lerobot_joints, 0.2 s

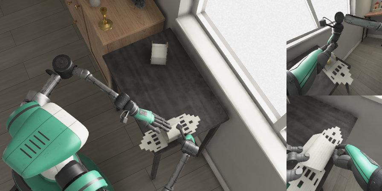R joints 59 47 -27 90 69 -90 38, 581 -258 833, -33 42 -84, 92 -8 -39, 0, tips 33 78 94, 29 110 121, 5 40 64, -10 38 59, -22 37 55. L joints 107 27 -92 104 81 -39 47, 487 -143 907, -18 -40 -90, -73 67 -15, 30, tips 55 -104 74, 27 -143 97, 4 -154 102, -18 -145 97, -39 -120 88. Torso joints 147. Base. Camera 116 -503 2450, 28 31 -91, 76 -65 2
{"right_j1.pos": 59.3, "right_j2.pos": 47.2, "right_j3.pos": -27.4, "right_j4.pos": 90.0, "right_j5.pos": 68.6, "right_j6.pos": -90.4, "right_j7.pos": 38.4, "right_grip.pos": 0, "right_thumb_x.pos": 33.2, "right_thumb_y.pos": 78.2, "right_thumb_z.pos": 94.0, "right_index_x.pos": 28.6, "right_index_y.pos": 110.3, "right_index_z.pos": 121.1, "right_middle_x.pos": 5.4, "right_middle_y.pos": 40.3, "right_middle_z.pos": 64.1, "right_ring_x.pos": -10.0, "right_ring_y.pos": 37.9, "right_ring_z.pos": 58.9, "right_little_x.pos": -22.2, "right_little_y.pos": 37.2, "right_little_z.pos": 54.7, "left_j1.pos": 107.4, "left_j2.pos": 27.0, "left_j3.pos": -91.5, "left_j4.pos": 104.3, "left_j5.pos": 80.6, "left_j6.pos": -38.9, "left_j7.pos": 47.0, "left_grip.pos": 31, "left_thumb_x.pos": 55.4, "left_thumb_y.pos": -103.8, "left_thumb_z.pos": 74.2, "left_index_x.pos": 27.3, "left_index_y.pos": -143.2, "left_index_z.pos": 97.2, "left_middle_x.pos": 4.2, "left_middle_y.pos": -153.7, "left_middle_z.pos": 101.6, "left_ring_x.pos": -17.8, "left_ring_y.pos": -144.7, "left_ring_z.pos": 97.5, "left_little_x.pos": -39.3, "left_little_y.pos": -120.4, "left_little_z.pos": 88.4, "t1.pos": 146.5, "forward.pos": 0.0, "left.pos": 0.0, "turn_left.pos": 0.0}

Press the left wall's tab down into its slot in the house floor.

{"right_j1.pos": 59.7, "right_j2.pos": 46.6, "right_j3.pos": -28.1, "right_j4.pos": 88.8, "right_j5.pos": 68.6, "right_j6.pos": -91.3, "right_j7.pos": 38.4, "right_grip.pos": 0, "right_thumb_x.pos": 33.2, "right_thumb_y.pos": 78.2, "right_thumb_z.pos": 95.0, "right_index_x.pos": 22.9, "right_index_y.pos": 106.7, "right_index_z.pos": 122.6, "right_middle_x.pos": 5.4, "right_middle_y.pos": 40.3, "right_middle_z.pos": 64.0, "right_ring_x.pos": -10.1, "right_ring_y.pos": 38.0, "right_ring_z.pos": 58.9, "right_little_x.pos": -22.0, "right_little_y.pos": 36.9, "right_little_z.pos": 55.2, "left_j1.pos": 106.3, "left_j2.pos": 27.3, "left_j3.pos": -92.0, "left_j4.pos": 104.5, "left_j5.pos": 80.0, "left_j6.pos": -38.1, "left_j7.pos": 46.3, "left_grip.pos": 31, "left_thumb_x.pos": 54.9, "left_thumb_y.pos": -104.0, "left_thumb_z.pos": 74.3, "left_index_x.pos": 27.2, "left_index_y.pos": -142.8, "left_index_z.pos": 97.6, "left_middle_x.pos": 4.2, "left_middle_y.pos": -153.7, "left_middle_z.pos": 101.6, "left_ring_x.pos": -17.9, "left_ring_y.pos": -145.3, "left_ring_z.pos": 97.1, "left_little_x.pos": -40.3, "left_little_y.pos": -122.6, "left_little_z.pos": 85.2, "t1.pos": 146.1, "forward.pos": -0.1, "left.pos": 0.0, "turn_left.pos": 0.0}
